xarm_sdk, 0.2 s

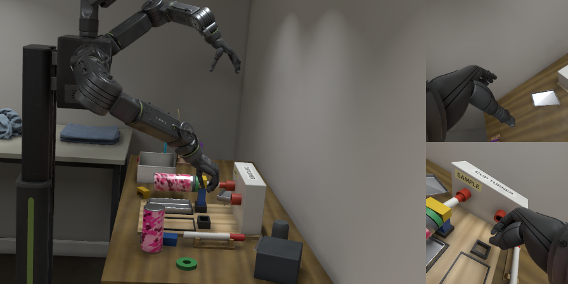R 444 -338 144, 1 25 -97, 100 -10 -1, 3, tips 13 31 104, 18 48 105, 4 47 106, -11 48 102, -23 49 91. L 549 52 475, 0 0 -100, -100 0 0, 81, tips 13 10 103, 18 -89 104, 3 -90 105, -11 -90 102, -24 -88 86. Base. Camera 161 -1850 624, 19 96 -22, 98 -17 9
right.set_servo_cartesian([443.7, -338.4, 144.1, -179.4, -14.3, 84.3])
right.set_gripper_position(36)
right.move_thumb(12.7, 31.3, 104.4)
right.move_index(17.7, 47.6, 105.5)
right.move_middle(3.8, 47.0, 105.5)
right.move_ring(-10.5, 47.9, 102.2)
right.move_little(-23.2, 49.2, 91.4)
left.set_servo_cartesian([548.8, 51.7, 475.1, 179.9, 0.1, -90.0])
left.set_gripper_position(850)
left.move_thumb(12.6, 10.3, 103.3)
left.move_index(17.7, -89.1, 104.2)
left.move_middle(3.3, -89.6, 105.2)
left.move_ring(-10.5, -90.1, 102.1)
left.move_little(-23.7, -87.9, 85.7)
base.move(0.0, 0.0, 0.0)

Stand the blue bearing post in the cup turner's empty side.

right.set_servo_cartesian([433.0, -337.0, 140.1, -179.9, -12.2, 90.9])
right.set_gripper_position(40)
right.move_thumb(12.8, 30.7, 104.6)
right.move_index(17.5, 47.7, 105.5)
right.move_middle(3.8, 47.1, 105.6)
right.move_ring(-10.5, 47.8, 102.3)
right.move_little(-23.2, 49.1, 91.5)
left.set_servo_cartesian([548.9, 51.7, 475.2, 180.0, 0.1, -90.0])
base.move(0.1, 0.0, 0.0)
